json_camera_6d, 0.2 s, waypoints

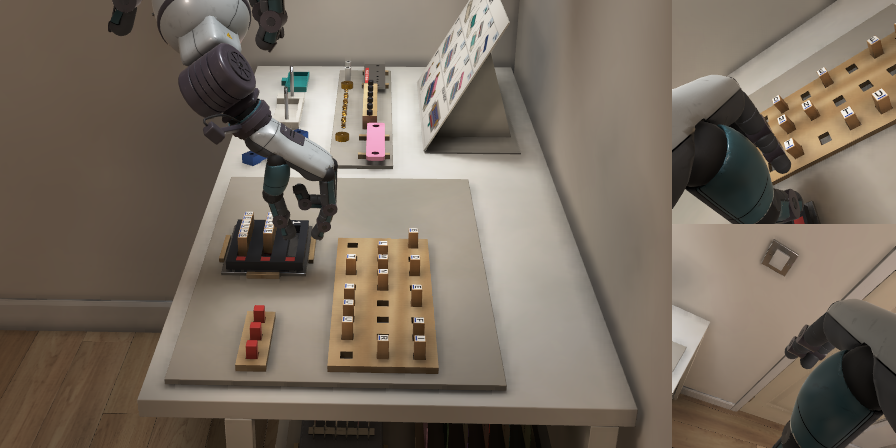R -130 -186 914, 1 89 45, 98 9 -19, 119, tips 21 -14 152, 30 130 154, 6 130 155. L -48 5 1479, 1 89 46, -100 2 -1, 9, tips 21 -37 153, 23 -79 155, 9 -54 90. Camera 768, -1 -89 -45
{"right": {"position": [-0.130, -0.186, 0.914], "rotation": [0.206, -0.442, 0.873, 0.979, 0.085, -0.188], "gripper": 0.119, "thumb": [0.021, -0.014, 0.152], "index": [0.030, 0.130, 0.154], "middle": [0.006, 0.130, 0.155]}, "left": {"position": [-0.048, 0.005, 1.479], "rotation": [0.021, 0.462, -0.887, -1.000, 0.017, -0.015], "gripper": 0.009, "thumb": [0.021, -0.037, 0.153], "index": [0.023, -0.079, 0.155], "middle": [0.009, -0.054, 0.090]}}

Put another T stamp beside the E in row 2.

{"right": {"position": [-0.130, -0.185, 0.915], "rotation": [0.206, -0.443, 0.873, 0.979, 0.086, -0.187], "gripper": 0.119, "thumb": [0.021, -0.014, 0.152], "index": [0.030, 0.130, 0.154], "middle": [0.006, 0.130, 0.155]}, "left": {"position": [-0.015, 0.027, 1.439], "rotation": [0.004, 0.466, -0.885, -1.000, 0.015, 0.004], "gripper": 0.009, "thumb": [0.021, -0.036, 0.153], "index": [0.023, -0.079, 0.155], "middle": [0.009, -0.054, 0.092]}}
